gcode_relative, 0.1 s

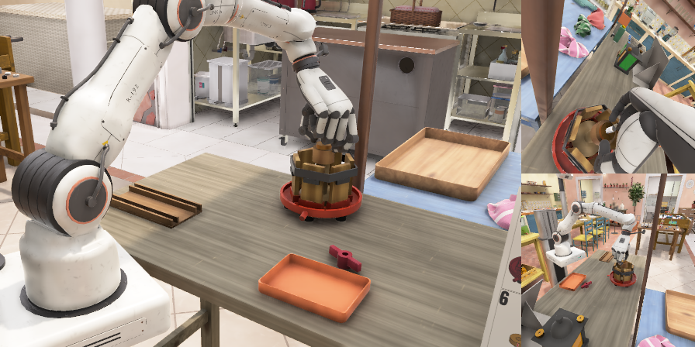R 718 109 162, -4 15 -99, 17 -97 -15, 28, tips 24 32 155, 24 101 157, 9 62 105, -14 57 93, -30 56 84. Base. Camera -152 -791 589, 56 74 -37, 80 -59 2

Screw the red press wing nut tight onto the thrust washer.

G91 G1 X0.3 Y0.0 Z2.9 A0.0 B0.0 C0.0 S27.6
